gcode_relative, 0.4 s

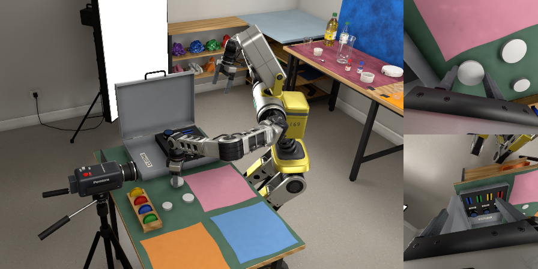R 267 -176 283, 22 13 -97, -49 87 1, 110. L 454 265 30, 0 0 -100, 13 99 0, 56. Base. Camera 350 1597 1130, 0 -84 -54, -100 -2 3

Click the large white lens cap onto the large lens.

T2 G91 G1 X4.0 Y-19.1 Z65.0 A-0.1 B-0.1 C-0.5 S46.5
